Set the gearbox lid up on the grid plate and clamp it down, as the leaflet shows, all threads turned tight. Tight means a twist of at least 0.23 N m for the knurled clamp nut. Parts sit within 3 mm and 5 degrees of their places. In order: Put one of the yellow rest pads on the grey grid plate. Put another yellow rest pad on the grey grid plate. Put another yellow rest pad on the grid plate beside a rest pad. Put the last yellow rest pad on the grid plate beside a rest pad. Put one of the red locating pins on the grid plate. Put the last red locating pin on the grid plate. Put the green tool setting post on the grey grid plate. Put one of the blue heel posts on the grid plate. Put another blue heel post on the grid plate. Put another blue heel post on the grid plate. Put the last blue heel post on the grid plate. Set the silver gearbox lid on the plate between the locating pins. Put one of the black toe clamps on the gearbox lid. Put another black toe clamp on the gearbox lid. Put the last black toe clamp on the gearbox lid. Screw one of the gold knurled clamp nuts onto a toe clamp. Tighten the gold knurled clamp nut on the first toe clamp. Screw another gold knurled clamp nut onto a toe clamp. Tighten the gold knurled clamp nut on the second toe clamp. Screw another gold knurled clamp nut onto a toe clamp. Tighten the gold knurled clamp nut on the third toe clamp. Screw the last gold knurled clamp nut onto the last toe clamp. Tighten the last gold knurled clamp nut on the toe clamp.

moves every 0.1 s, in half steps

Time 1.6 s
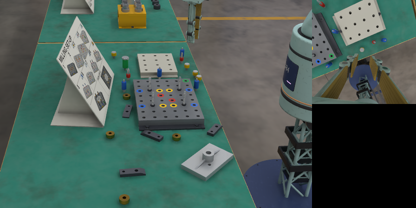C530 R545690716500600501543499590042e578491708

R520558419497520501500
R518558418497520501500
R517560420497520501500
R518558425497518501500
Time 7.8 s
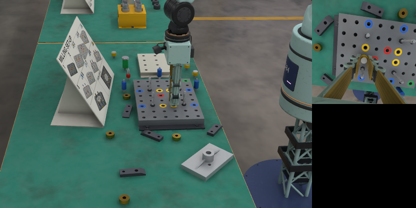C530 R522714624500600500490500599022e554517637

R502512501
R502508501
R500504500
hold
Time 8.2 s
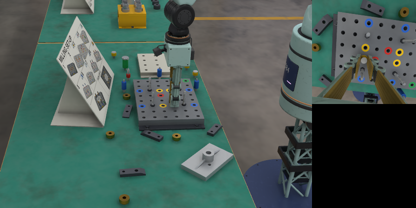C530 R522716625500600500490500599022e553518637

hold
R500502500500500500512
hold
hold
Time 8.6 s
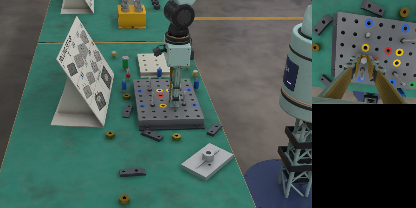C530 R522716625500600500490500599028e553518637

R500502500
hold
hold
R500494500
R500484500
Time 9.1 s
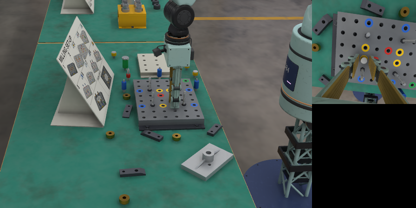C530 R522716625500600500490500599035e554518637

R501466503
R502448508500498500500
R507436520500498500507
R512434535
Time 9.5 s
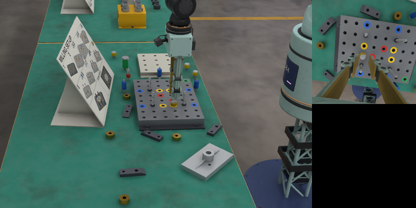C530 R522705627500600500489500599035e560510641

R518442552500498500500
R525456572
R527472585501498498500
R531484593502498497500
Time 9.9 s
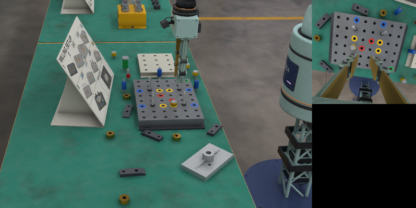C530 R527695641499600499487501599042e568500653

R532496595502498497500
R531508597
R531516597
R533520594
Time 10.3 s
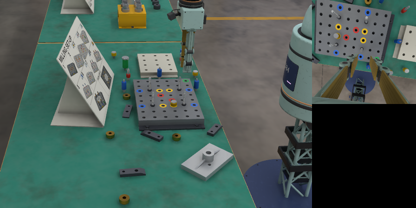C530 R534696663499600498486501599042e567498668

R533524594
R531530593
R530534592503502499500
R529538589503504499500
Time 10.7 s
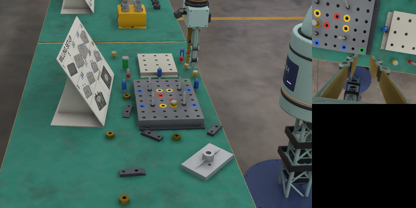C530 R541702683500600499488501599042e562501684

R529540582
R525540568503500499500
R518534548501502498500
R511528529
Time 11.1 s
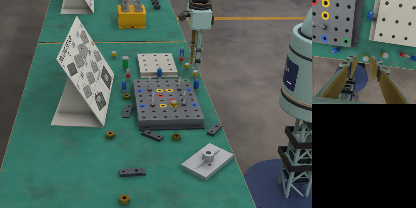C530 R547710698500600500489500599042e556507696

R506518513
hold
R500502500
hold
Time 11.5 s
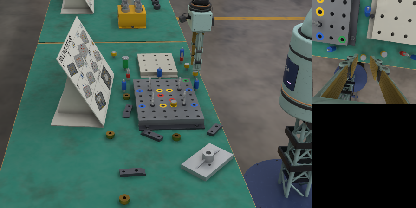C530 R547712700500600500489500599042e555510699

hold
hold
R501506498
R502516497
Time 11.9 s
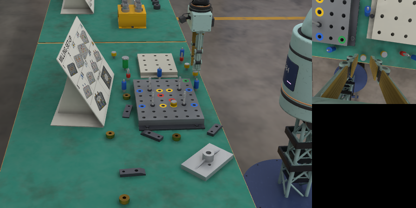C530 R547712700500600500489500599042e554510699

R502526497
R502532497
R501528498
R500520500
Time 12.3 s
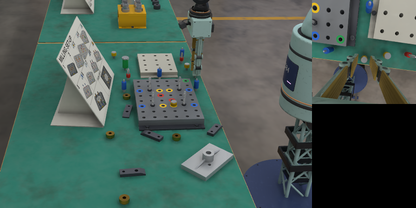C530 R548718699501600500489500599042e549516699

R500508500
R500502500
hold
R500500500500500500460
R500500500500500500460
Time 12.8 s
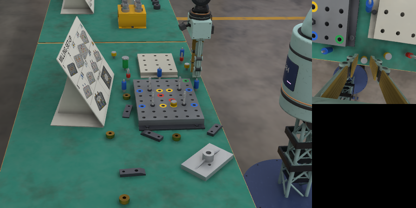C530 R548720699501600500489500599042e548517699

R500500500500500500460
hold
hold
hold
R500500500500500500460
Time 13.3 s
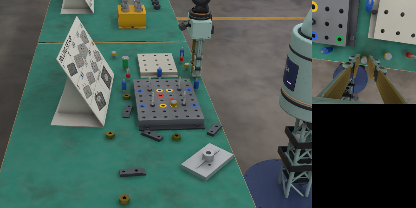C530 R548720699501600500489500599023e548517699

hold
hold
hold
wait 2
R500488500
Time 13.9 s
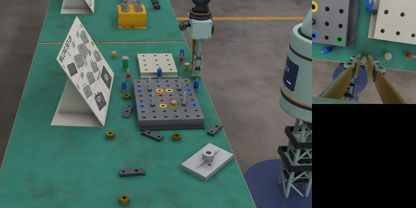C530 R548720699501600500489500599022e548517699

R498474496
R490454485
R482440471
R470434452500498500500
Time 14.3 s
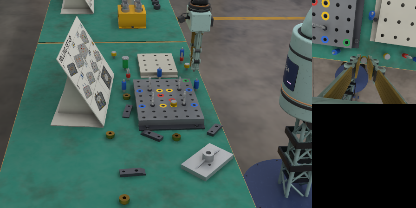C530 R545709694500600500489500599022e555508694

R459436439
R452444428
R449454421500498500500
R444466414
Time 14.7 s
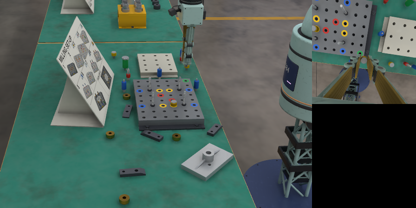C530 R534697678500600502487498599022e565499680

R445476412
R444492414
R447506416495502501500
R455524430
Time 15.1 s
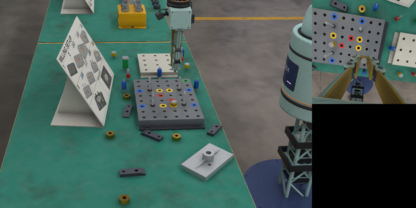C530 R523695662501600502488498599022e564500666

R469540450496502502500
R480554470
R492558486
R498548499
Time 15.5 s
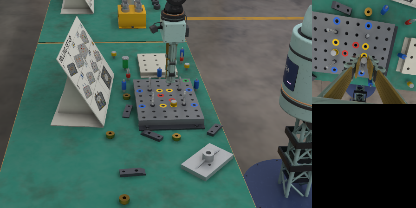C530 R518707654501600501489499599022e555509660

R501532503
R502516501
hold
hold
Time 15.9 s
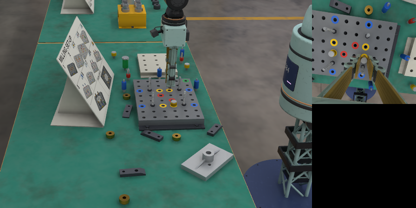C530 R519710654500600500489500599022e552513660

hold
R497508501
R497514501
R499518502
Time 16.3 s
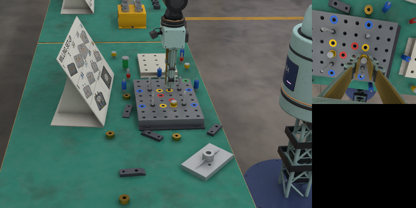C530 R518712654500600500489500599022e551514660

R502514501
R500514500
R500516500
R500512500
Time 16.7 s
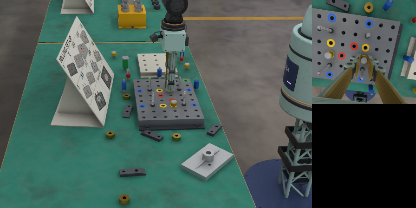C530 R518715654500600500489500599022e549517659

R500508500
hold
hold
R500502500500500500512
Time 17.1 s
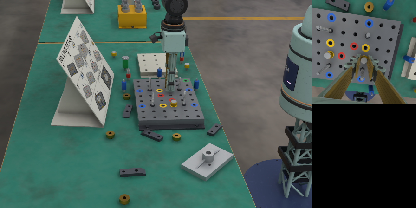C530 R518716654500600500489500599022e548517659

hold
hold
hold
R500494500
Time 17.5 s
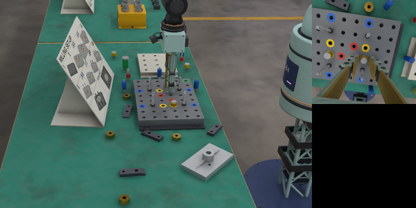C530 R518716654500600500489500599035e548517659

R500484500
R501466503
R502446508
R506434517500500500507
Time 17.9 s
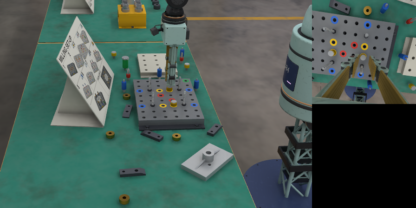C530 R519707656499600500489500599035e553511661

R510434531
R516442551
R523454571499498497500
R526474582
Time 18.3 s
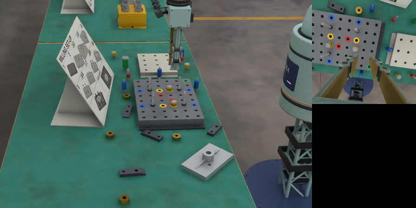C530 R522696666499600500488500599042e563501670

R528490591
R532504595
R532514595
R530524594
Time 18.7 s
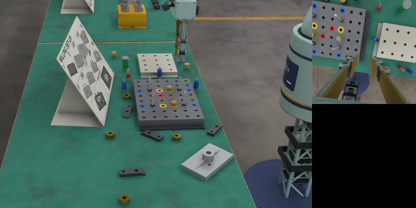C530 R529696686499600498488501599042e565499686

R530530594
R531536593
R529542589
R527544581505502499500
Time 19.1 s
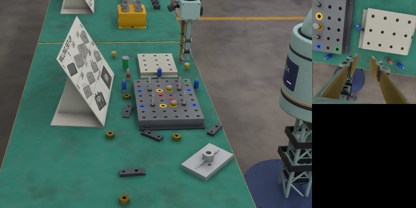C530 R536704709500600499488501599042e561504703

R523544567
R517536547503500499500
R509526528
R504516514
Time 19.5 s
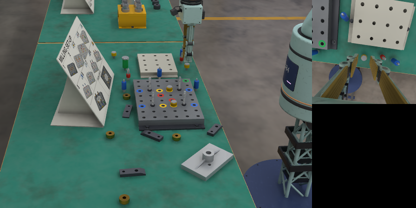C530 R539711718500600499489501599042e557510713

hold
hold
hold
R500508500
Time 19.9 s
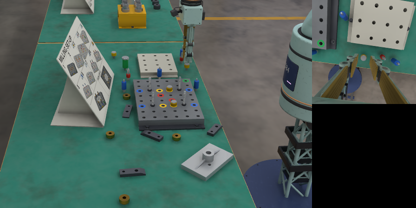C530 R539712718500600500489500599042e557511713

R502516501
R502526501
R503532499
R501530498
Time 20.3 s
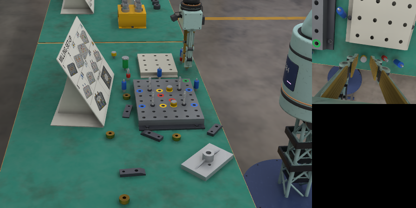C530 R540718718501600500489500599042e552515714

R500520500
R500508500
hold
hold
R500500500500502500460
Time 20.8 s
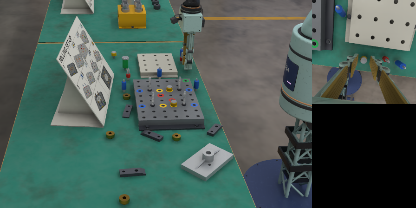C530 R540720718500600500489500599042e550518715

R500500500500502500460
R500500500500500500460
R500500500500500500467
R500500500
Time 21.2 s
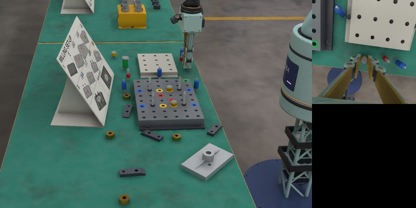C530 R540720718500600500490500599023e550518715

hold
hold
hold
R500490500
R499476497
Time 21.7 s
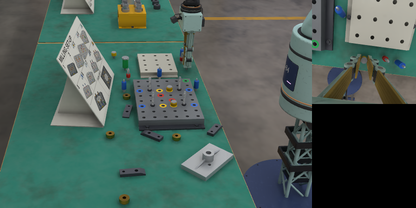C530 R540719718500600500490500599022e551517715

R495458488
R488446477500498500500
R480440458
R470444441
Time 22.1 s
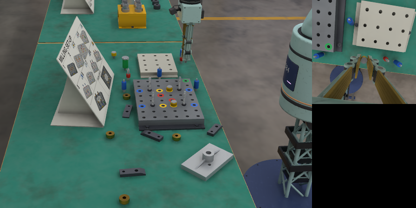C530 R537708712500600500489500599022e558508707

R463454425500498500500
R460466418
R457476415497498501500
R457484412
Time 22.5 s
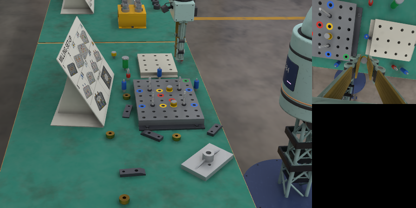C530 R527699693500600502488498599022e561502691

R458492410
R459498408
R456506409
R458512410
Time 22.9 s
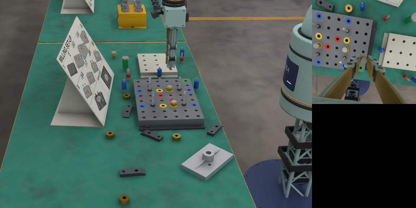C530 R518699673501600502488498599022e559504676

R458520413
R461528417496502502500
R467536430
R475540448496502502500
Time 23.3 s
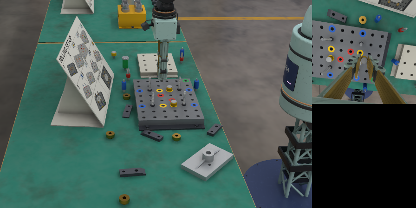C530 R510706656501600502489498599022e554511663

R485534470
R494526487
R499514497
hold
